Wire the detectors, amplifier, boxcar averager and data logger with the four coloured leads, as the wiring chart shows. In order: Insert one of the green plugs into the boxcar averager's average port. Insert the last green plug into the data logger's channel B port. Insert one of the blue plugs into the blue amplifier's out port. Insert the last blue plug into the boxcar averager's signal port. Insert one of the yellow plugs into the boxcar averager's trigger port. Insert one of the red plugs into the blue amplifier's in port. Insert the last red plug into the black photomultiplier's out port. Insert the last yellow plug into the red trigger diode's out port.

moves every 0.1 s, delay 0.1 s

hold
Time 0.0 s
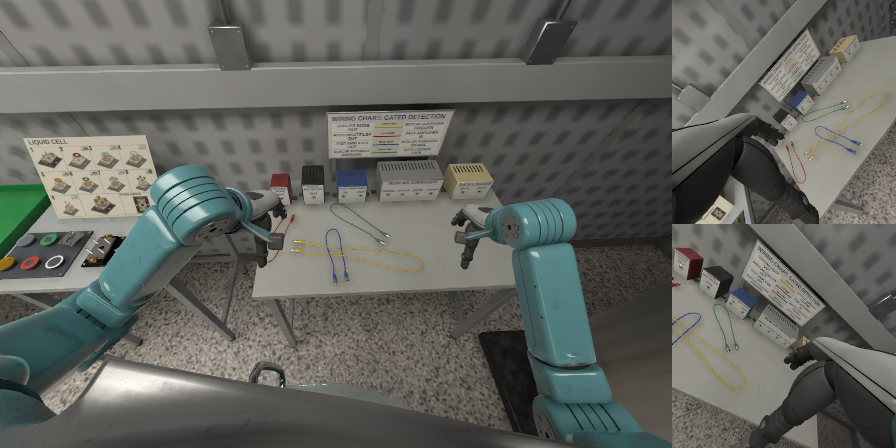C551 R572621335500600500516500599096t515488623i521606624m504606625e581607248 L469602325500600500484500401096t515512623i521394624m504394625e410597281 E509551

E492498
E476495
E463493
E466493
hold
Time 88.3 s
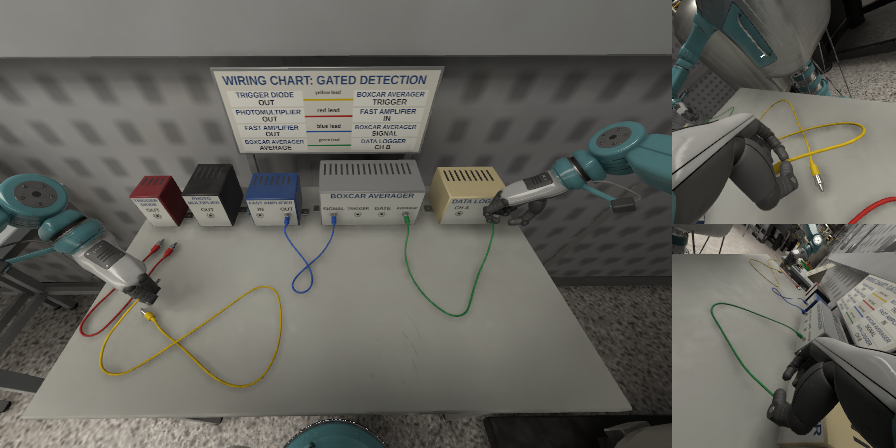C549 R595611345500600500401500516007t518531607i518563608m507543574e619544277 L411615304498600495407500536000t518464606i519447608m507456564e369544256 E500549

hold
L503500501
L513500504500499500500
L526500508501497500500
L540501513501495500500
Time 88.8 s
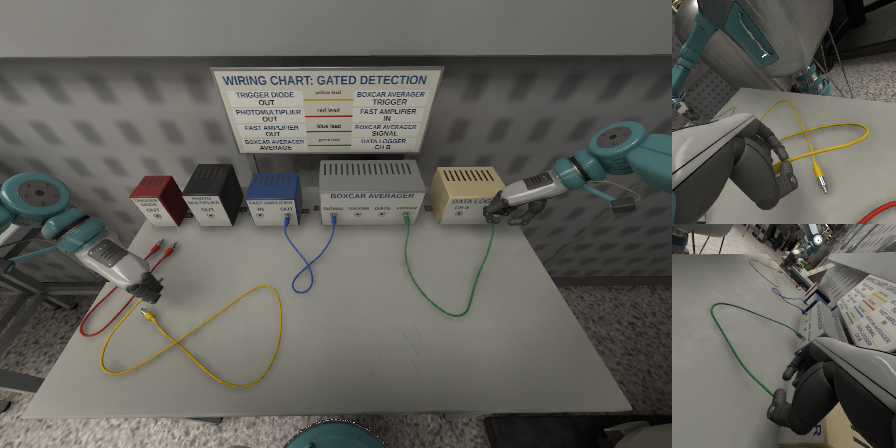C549 R595611345500600500401500516007t518531607i518563608m507543574e619544277 L415615305498600495406500534000t518463606i519447608m507456564e370544258 E500549

L550500517502493499500
L557500520502493499500
L561500520502492499500t501496498i501506497m500499499e520501534
L563500521502492499500t501495498
L563500521503492499500t501494497i501507496
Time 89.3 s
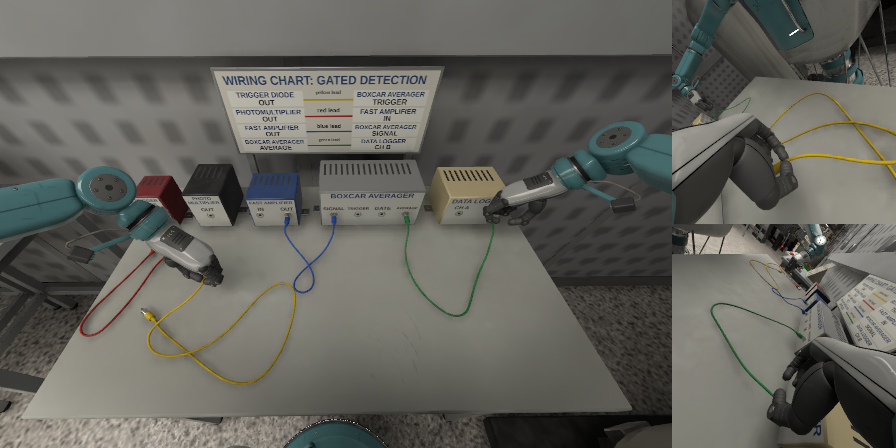C549 R595611345501600500401500516007t518531607i518563608m507543574e619544277 L444615314499600497402500522000t518463606i519447609m507455564e380546275 E500549

L562501521503492499500t501493497i501508495m500500499
L562500521503492500500t501492496i502509494e535500535
L563500521503492500500t501491496e540497535
L563500521503492499500e544497532
L562500521503491499500e547498529
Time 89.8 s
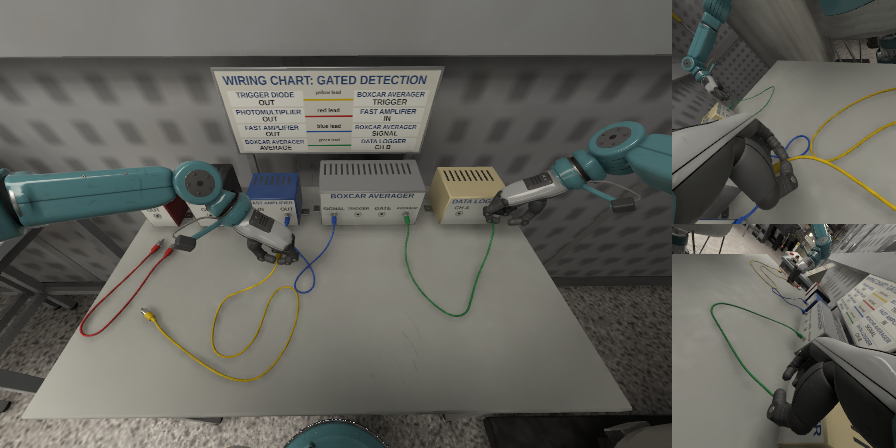C549 R595611345501600500401500516007t518531607i518563608m507543574e619544277 L478615325499600501400499508000t518463606i519447608m507455563e400546293 E500549

L561500521503491500500e551498526
L559501521502492500500e552499521
L554500520503493500500e550499516
L544504519503494500500e544503511
L532507519502496500500e536507506
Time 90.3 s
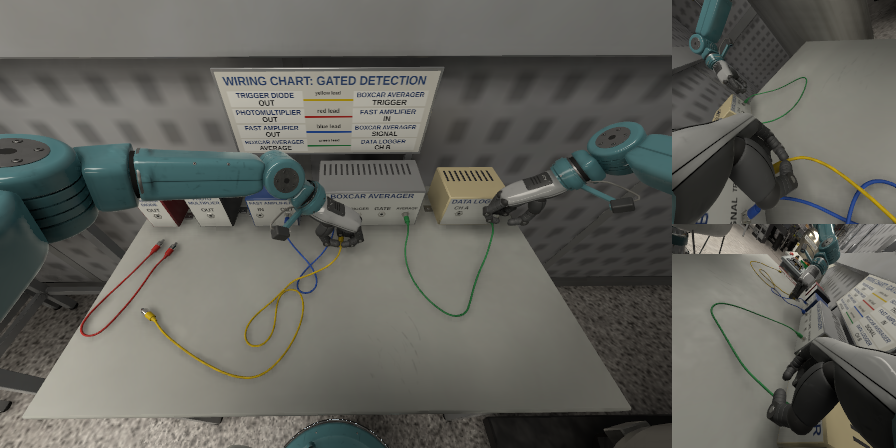C549 R595611345500600500401500516007t518531607i518563608m507543574e618544277 L509616336499600505400499494000t517463606i519447609m507455563e427546304 E500549

L517513521
L506515521501499500500
L501512518
L500506514
L500502508t501493497i502508495
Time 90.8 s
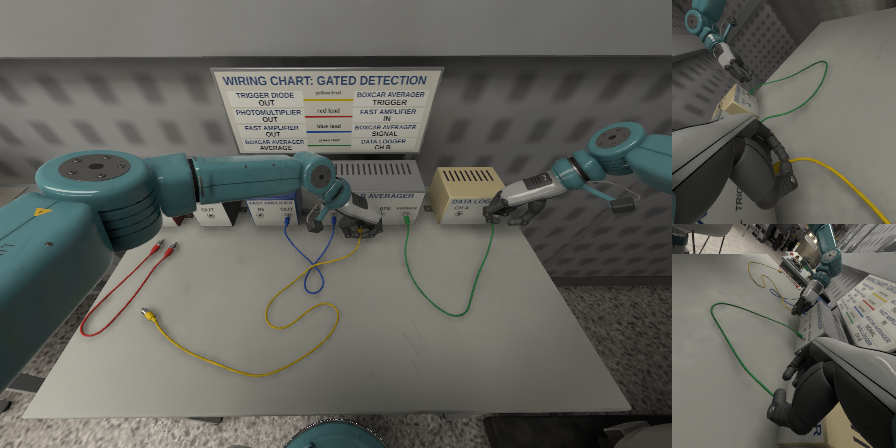C549 R595611345500600500401500516007t518531607i518563608m507543574e619544277 L516622346499600505400499491000t517463606i519447609m507455563e437553304 E500549

Lt501496498i501506496
Lt501496499i500505497
hold
Lm500500501
hold
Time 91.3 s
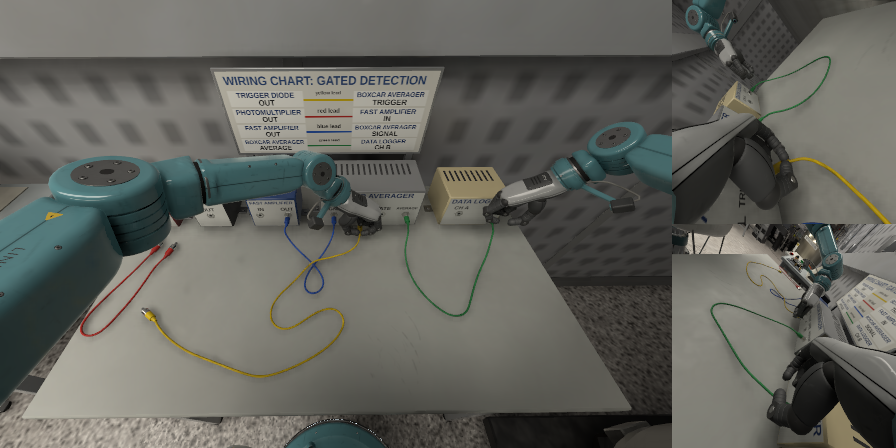C549 R595611345500600500401500516007t518531607i518563608m507543574e619544277 L516622347499600506400499491000t517463606i519447609m507455563e437554304 E500549

hold
L499500504500497499500
L499500508500494499500
L499500508500495500500
L499499507
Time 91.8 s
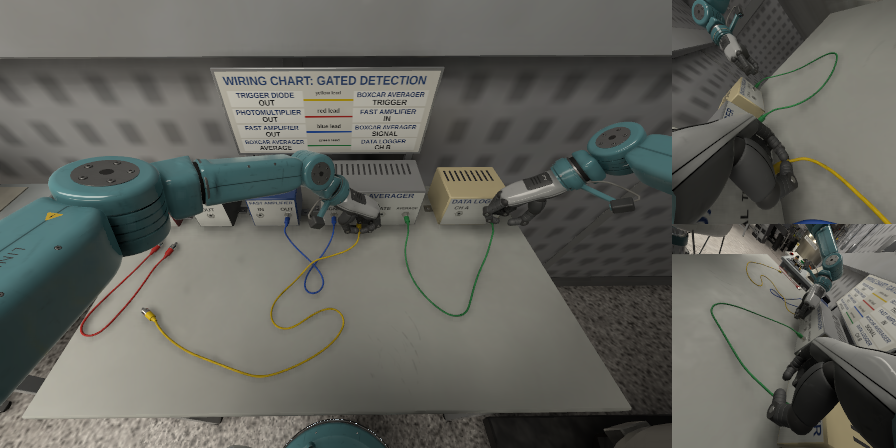C549 R595611345500600500401500516007t518531607i518563608m507543574e619544277 L515622350499600506401500485000t517463606i519447609m507455564e438553304 E500549

L500499506500499500500
L500498505
L500496504
L499495503t500495498i501506496
L499496503t500494497
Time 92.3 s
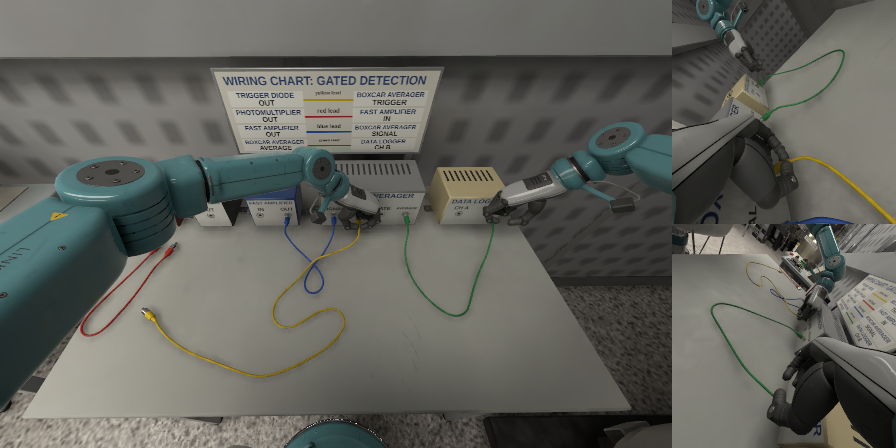C549 R595611345500600500401500516007t518531607i518563608m507543574e618544277 L515621352499600505401500484000t518463606i519447609m507455564e439553304 E500549

Lt500493497i501508495m500500499
Lt501492496
Li502509494
Lt501491495i502510493
hold
Lt501489494i502512492
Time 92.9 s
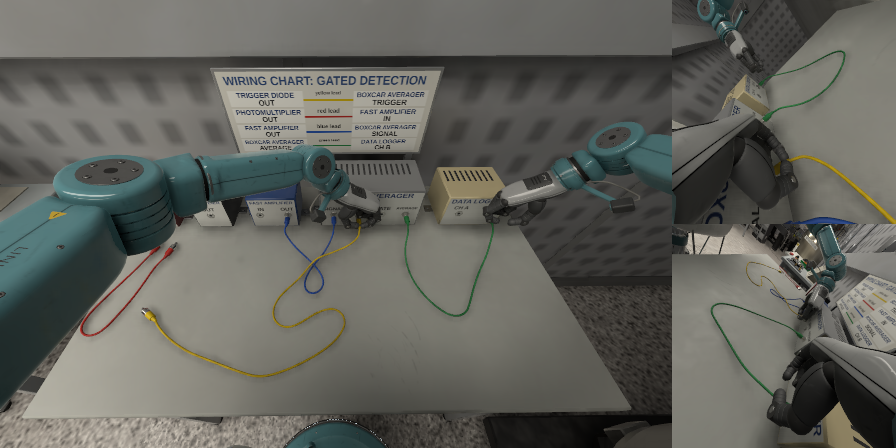C549 R595611345500600500401500516007t518531607i518563608m507543574e619544277 L515620352499600505401500484000t518463606i520447609m507455563e439553304 E500549

L499498505t501483490i502516488m500500501
L498498508t501481489i502518486
L498498510
L498497511i504518486m500500499
hold
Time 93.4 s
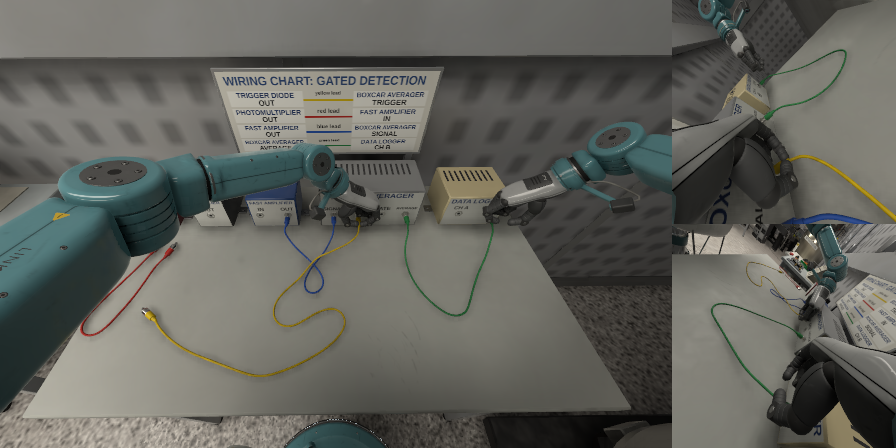C549 R595611345500600500401500516007t518531607i518563608m507543574e619544277 L515620353499600505401500484000t518463606i519447609m507455563e441554304 E500549

hold
hold
hold
hold
L498498505
L498498502
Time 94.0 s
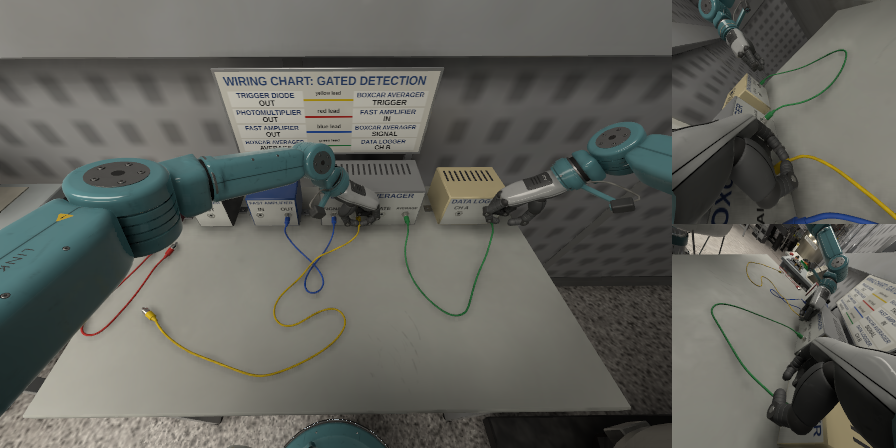C549 R595611345500600500401500516007t518531607i518563608m507543574e619544277 L515620353499600505401500484000t518463606i519447609m507455562e440554304 E500549

L499498500
L499498498
hold
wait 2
L501499498t503484490i504516487m500500501
L501498496t502492495i502506493m500501505
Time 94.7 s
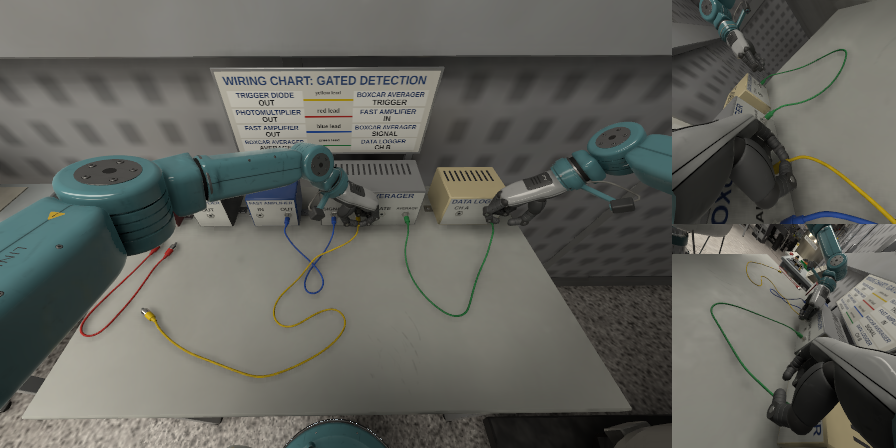C549 R595611345500600500401500516007t518531607i518563608m507543574e619544277 L515620353499600506401500484000t517462606i519447609m507455562e439553304 E500549

L500496495t501502500i499494498e496492501
L501492493t501507502i498490499m499499508
L501485490t501508502i498490499m499500506
L499482488t500505500i499495500m500501505
L492482481500503500500i500499500m500501503
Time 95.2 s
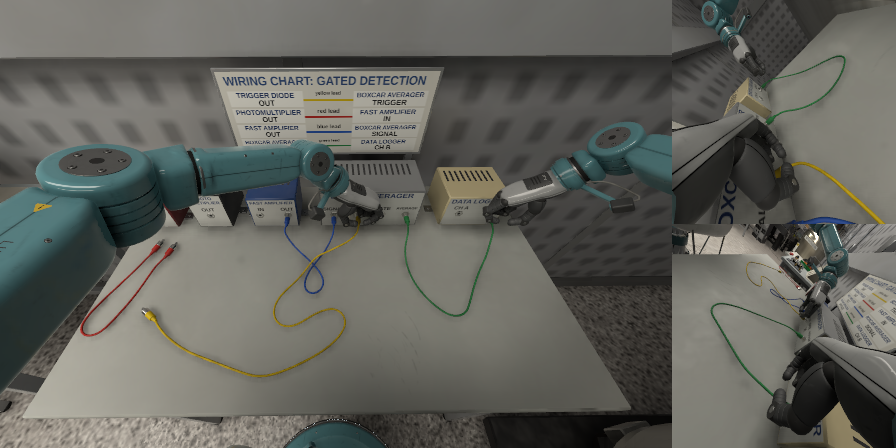C549 R595611345500600500401500516007t518531607i518563608m507543574e618544277 L515615349499600506401500484007t517468608i518437607m506456572e435548305 E500549

L484485475500505500500
L464492480501507500500e460490494
L446498489501509500500e451498488
L436502495500509500500e448506483
L435503497500509500500e452508480
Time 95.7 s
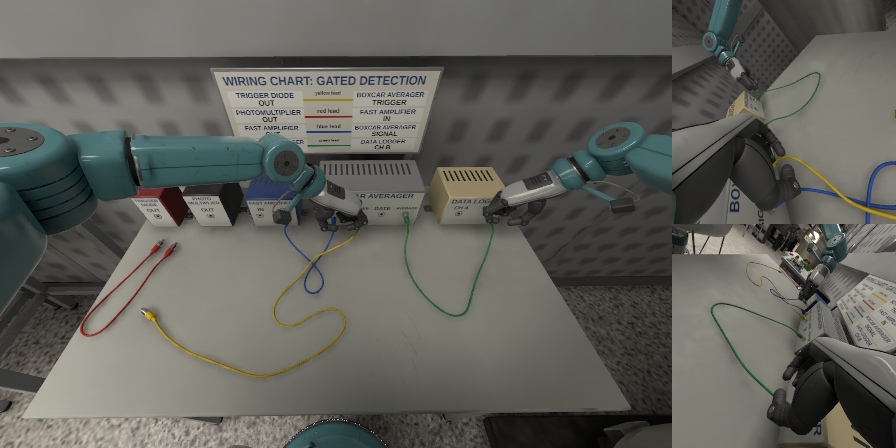C549 R595611345500600500401500516007t518531607i518563608m507543574e619544277 L497610341500600508400500496007t517469606i518437608m506456574e412544300 E500549

L435504497500509500500e457508478
L434503497500509500500e461507476
L434504497500508500500e465506476
L435503498500508500500e470504477
L436503498500508501500e475503478
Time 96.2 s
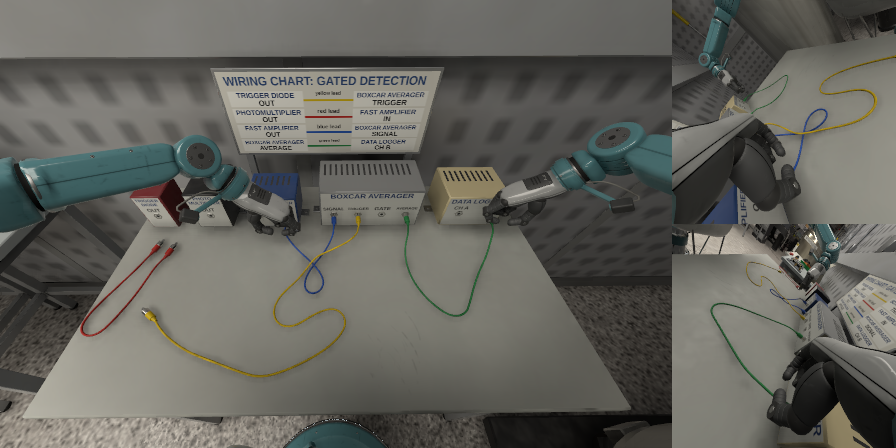C549 R595611345500600500401500516007t518531607i518563608m507543574e619544277 L462612339502600509401501511007t517469606i518437608m506456574e391548287 E500549

L437503498501508501500e479502480
L444503497501507500500e484501484
L452502498500506500500
L464501499500505501500
L474502499500504501500
